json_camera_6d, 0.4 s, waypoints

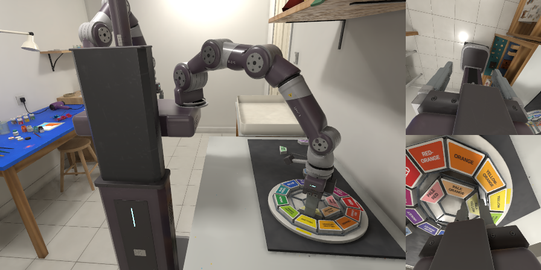R 326 219 691, 3 92 39, -59 33 -73, 28. L -269 -155 1231, 4 92 38, 99 1 -11, 94. Base. Camera 1342, -4 -92 -38
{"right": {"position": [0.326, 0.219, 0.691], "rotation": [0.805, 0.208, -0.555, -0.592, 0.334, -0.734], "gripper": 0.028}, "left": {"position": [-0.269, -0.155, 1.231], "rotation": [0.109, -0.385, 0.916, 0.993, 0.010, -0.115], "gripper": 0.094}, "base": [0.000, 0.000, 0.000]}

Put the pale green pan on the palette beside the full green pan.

{"right": {"position": [0.326, 0.217, 0.690], "rotation": [0.805, 0.210, -0.554, -0.592, 0.334, -0.733], "gripper": 0.038}, "left": {"position": [-0.269, -0.155, 1.231], "rotation": [0.109, -0.385, 0.916, 0.993, 0.010, -0.115], "gripper": 0.094}, "base": [0.000, 0.000, 0.000]}
